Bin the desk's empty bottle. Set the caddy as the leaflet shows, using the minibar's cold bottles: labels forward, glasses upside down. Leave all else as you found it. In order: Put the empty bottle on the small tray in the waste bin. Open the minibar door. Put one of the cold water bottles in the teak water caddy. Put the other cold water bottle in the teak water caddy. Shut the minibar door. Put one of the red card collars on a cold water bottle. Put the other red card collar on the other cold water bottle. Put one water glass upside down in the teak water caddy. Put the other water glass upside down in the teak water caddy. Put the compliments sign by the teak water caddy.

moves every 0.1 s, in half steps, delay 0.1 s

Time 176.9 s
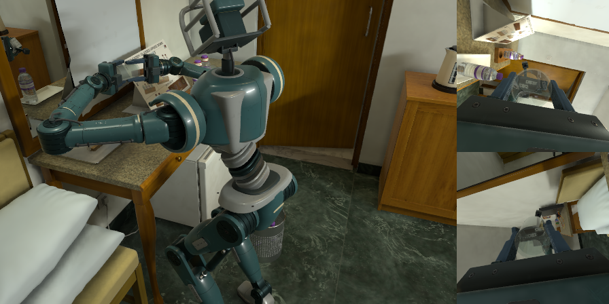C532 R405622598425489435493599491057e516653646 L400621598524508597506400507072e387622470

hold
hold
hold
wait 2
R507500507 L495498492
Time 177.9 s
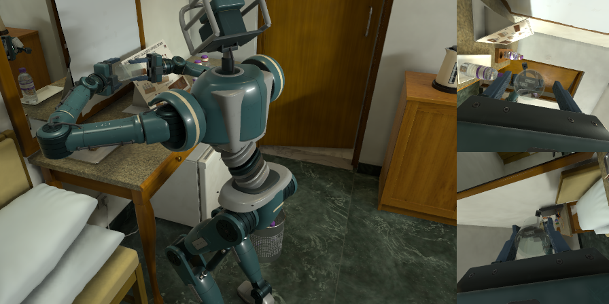C532 R408623602424489436493599491057e519653647 L396621593524508597505400507085e388623467

R534496575498526501500 L478496474e508520483
R541496597498536501500 L490496488e503508491
R546496608500542500500
R551496615500544500500
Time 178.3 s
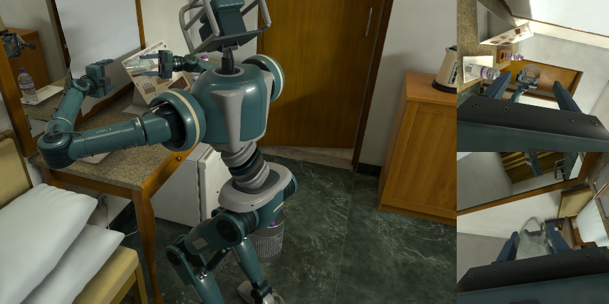C532 R415623619413489453491599492057e533651649 L392620588524508597505400507085e390627462

R551492612501544502500
R546496601501540502500
R538496585500534500500
R527496561500524500500
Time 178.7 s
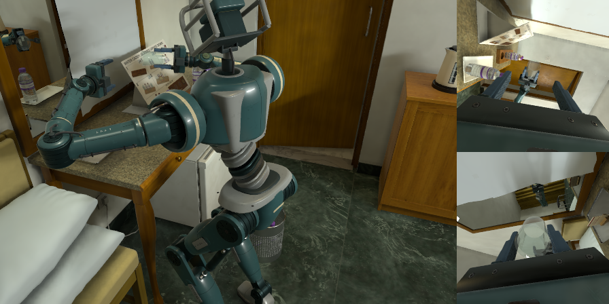C532 R425622641402489481489599496057e551645650 L392620589524508597505400507085e390627462

R517496537500514500500
R506500517
R502500506500502500500
hold
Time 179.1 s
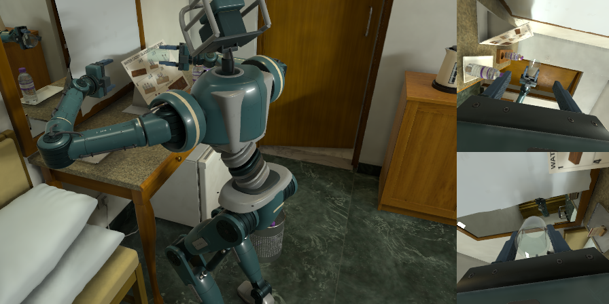C532 R428622648401489490489599497057e556640650 L393620589524508597505400507085e390627462

hold
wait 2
B500500504
B500500515
B500500532
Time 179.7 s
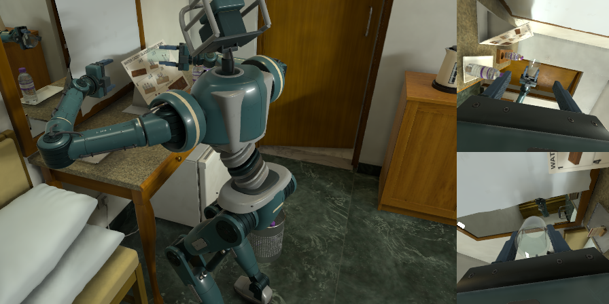C532 R428622648401489490489599497057e556640650 L392620588523508597505400507085e390627462

B500500548
B500500560
B500500568
B500500571
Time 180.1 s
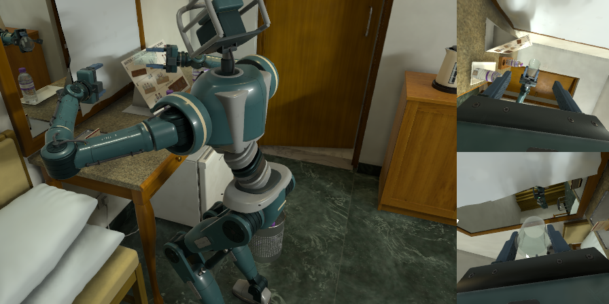C532 R413622637403489477490599495057e540640655 L385620573511508599504400508085e399627447

B500500569
B500500563
B501500553
B501500539
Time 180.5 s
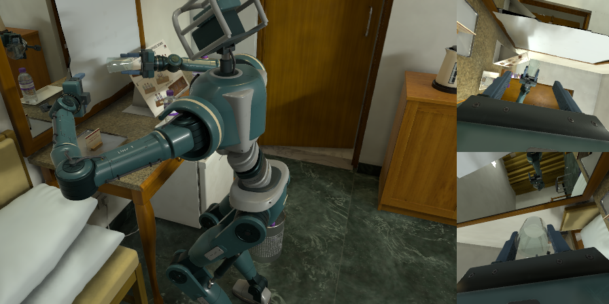C532 R392622616410489459491599494057e513640658 L378620548491508599503400508085e416627427

B500500523
hold
hold
hold
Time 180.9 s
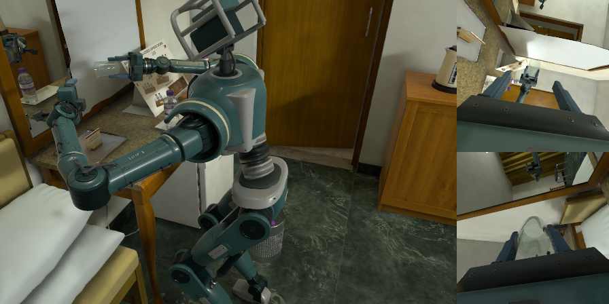C532 R385622606413489452491599493057e503640658 L377620537483508598502400508085e424627420

hold
hold
R507504510502500496500
R512512523506502491500
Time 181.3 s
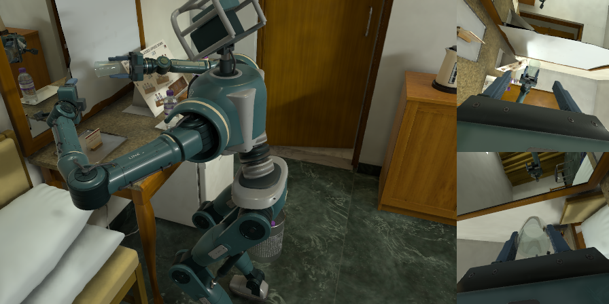C532 R386622607413489452492599493057e503640658 L377620538484508598502400509085e424627420

R527524545511502484500
R539536563514504474500
R550546584519504466500
R557552596523506461500
